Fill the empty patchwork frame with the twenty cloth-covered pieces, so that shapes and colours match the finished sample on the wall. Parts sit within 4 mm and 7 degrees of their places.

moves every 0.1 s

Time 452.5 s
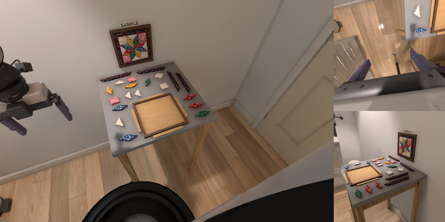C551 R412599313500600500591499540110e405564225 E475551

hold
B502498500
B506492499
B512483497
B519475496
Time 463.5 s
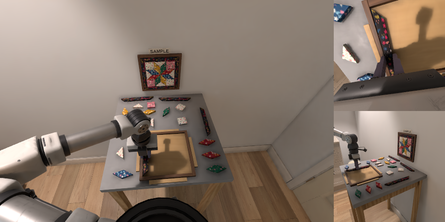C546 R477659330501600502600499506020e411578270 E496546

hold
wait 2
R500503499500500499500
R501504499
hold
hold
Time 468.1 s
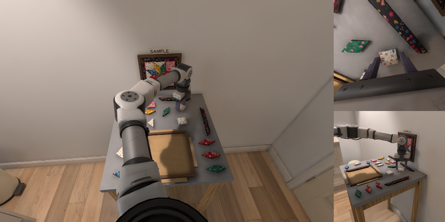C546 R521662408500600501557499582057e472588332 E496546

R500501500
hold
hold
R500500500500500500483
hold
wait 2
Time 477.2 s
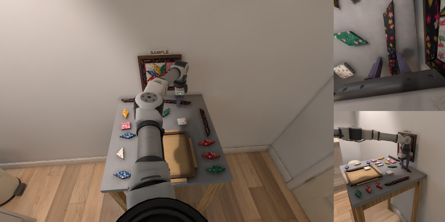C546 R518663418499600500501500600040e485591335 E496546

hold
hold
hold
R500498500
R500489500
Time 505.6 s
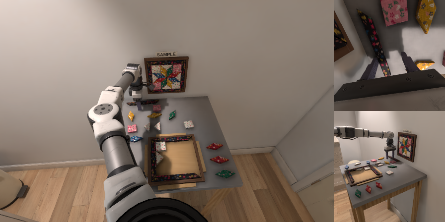C546 R461664414500600500509500400064e455593324 E496546

R500500500500500500500
hold
hold
R500500500500500500460
R500500500500500500460
R500500500500500500460
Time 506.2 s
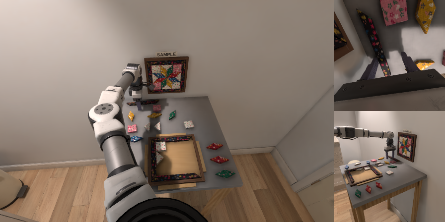C546 R461664414500600500509500400059e455593324 E496546

R500500500500500500460
R500500500500500500472
hold
hold
hold
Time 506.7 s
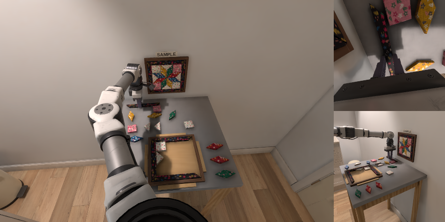C546 R461664414500600500509500400020e455593324 E496546

R500498500
R500488500500500500495
R502478497500501500500
R512477486500508500500
R524481474500516500500
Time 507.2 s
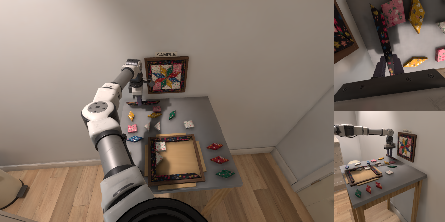C546 R463657412500600500504500400020e450589322 E496546

R534490461499523500500
R541497454499527499500
R545501450499529499500
R546501450499530499500
R545501450499530500500
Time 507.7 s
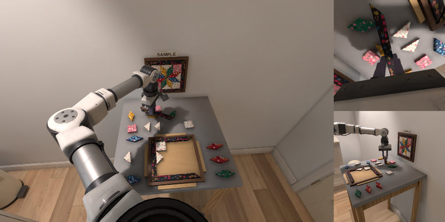C546 R484654388500600500457500410020e436587311 E496546

R545500450499530500500e492502492
R545500450499530500500
R546501450499530499500
R546501451499530499500
R546501451499530500500
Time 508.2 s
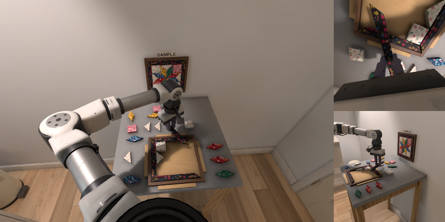C546 R508654362500600500416500445020e434587309 E496546

R545502451499530500500
R544503452499529500500
R537505460499524499500
R528508470499518499500
R516508482499511500500
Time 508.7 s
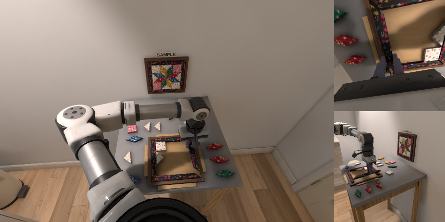C546 R528657339500600499401500489020e441587316 E496546

R507505492500505500500
hold
hold
hold
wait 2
R501501500
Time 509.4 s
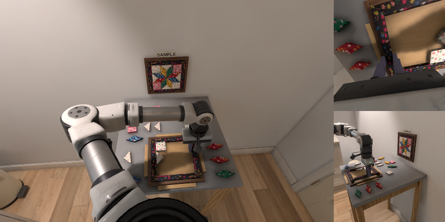C546 R530658337500600499400500493020e442588316 E496546

R502503500501500499500
R502505500
R500505500
R500505500
R500505500
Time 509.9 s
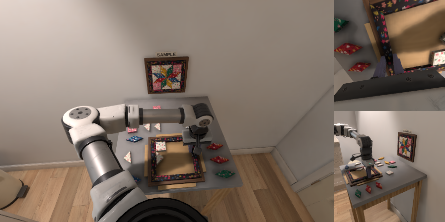C546 R530661337501600500400501493020e442589316 E496546

R500505500
R500505500
R500504500
hold
hold
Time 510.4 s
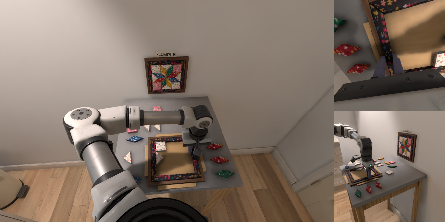C546 R530662337501600500400501493020e442590316 E496546

R500500500500500499537
hold
R500500500500500500500
hold
hold
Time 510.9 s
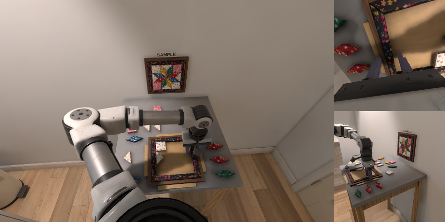C546 R530662337501600500400501493053e442590316 E496546

hold
hold
R500494501e501502500
R500487502e500497500
R500487512500499500500
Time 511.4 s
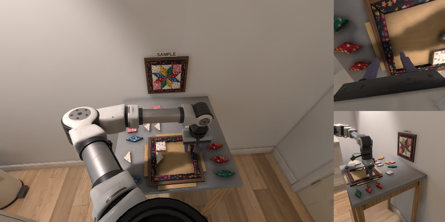C546 R530659338501600500400501493057e442590316 E496546

R500492527500497500500
R500497543499496500500
R499499555499495501500
R499501560500495501500
R499502560500495500500
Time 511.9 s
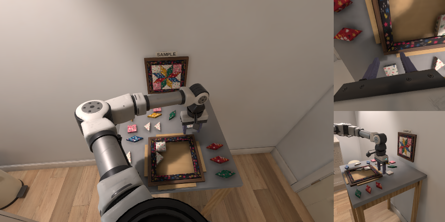C546 R530658364500600499401500485057e449588321 E496546

R499504550500495500500
R499505536
R500504519501498500500
R500502507
hold
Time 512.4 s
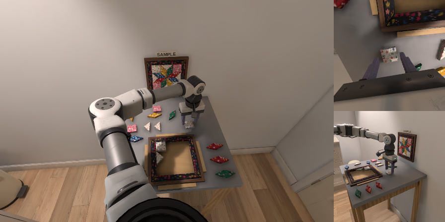C546 R530660377500600499402500480057e456589325 E496546

hold
hold
R500507500
R500513500
R500512500
R500506500
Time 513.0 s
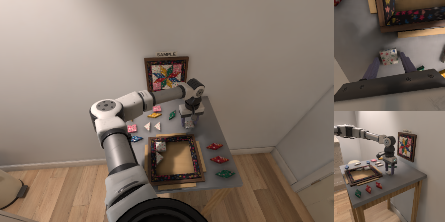C546 R530664377500600499402500480057e456591325 E496546

R500502500
hold
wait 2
R500500500500500500483
hold
hold
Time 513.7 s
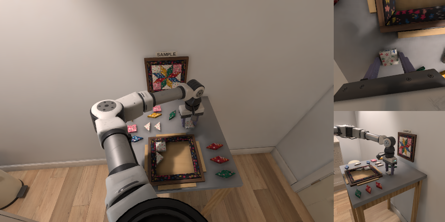C546 R530664377500600499402500480046e456592325 E496546

hold
hold
hold
R500493500500500501495
R500482499
R499477489500501500500
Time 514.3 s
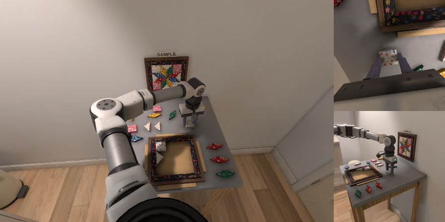C546 R530661377500600499402499480044e456590325 E496546

R497480474500502500500e483492491
R495486458500503500500e476495486
R493494444500503500500e472497482
R493499436499504500500e471498480
R493501434499504500500e476501481
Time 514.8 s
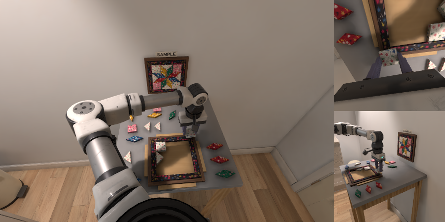C546 R527654353500600500401500486044e444586318 E496546

R493502434499504500500
R493503434499504500500
R494504441499504500500
R495507453499503500500
R497508468499502500500
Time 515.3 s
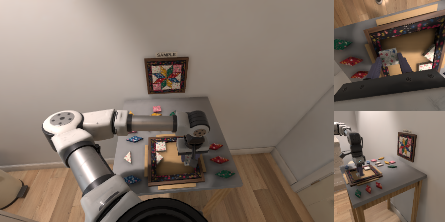C546 R524656322500600500400500492044e434588309 E496546

R499506483
R500504494499501500500
hold
hold
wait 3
R499501501
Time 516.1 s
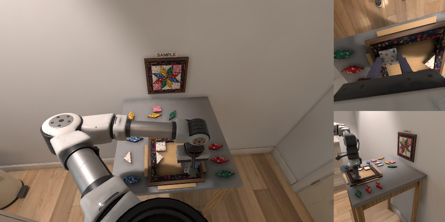C546 R523658318500600499400500494044e433589309 E496546

R499502502500499500500
R499504502
R500505501
R500505500
R501504500
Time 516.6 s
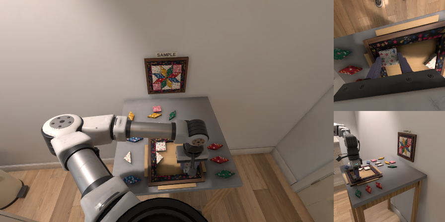C546 R523660318500600499400500493044e433590308 E496546

R501503499
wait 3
R500500500500500500510
R500500500500500500507
hold
hold
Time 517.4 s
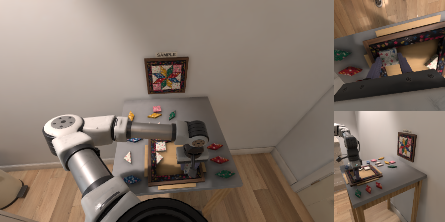C546 R523661318500600499400500493044e433590309 E496546

hold
hold
R500498500
R500493501
R497490505
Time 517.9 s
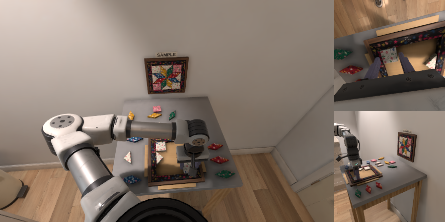C546 R523659318500600499400500493051e433589309 E496546

R489493517
R481497530
R474500541e487498486
R469500548e489499487
R467500551
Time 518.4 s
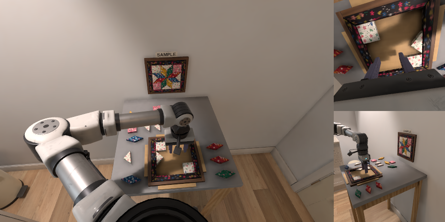C546 R511658338500600499400500493051e428587303 E496546

R468499552
R468500551500501500500
R467500551
R467502551
R470503548
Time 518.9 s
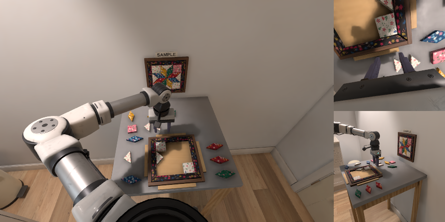C546 R493658366500600498400500494051e428586303 E496546

R477505536501500501500
R486505523
R494503510
R499501503
hold
hold
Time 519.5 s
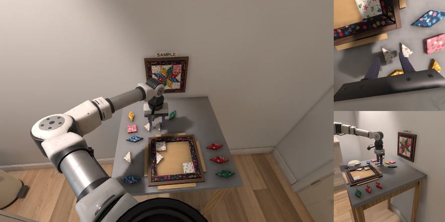C546 R488660374500600499400500494051e430587306 E496546

hold
R500500500500500500492
hold
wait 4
R500501500
R500504500
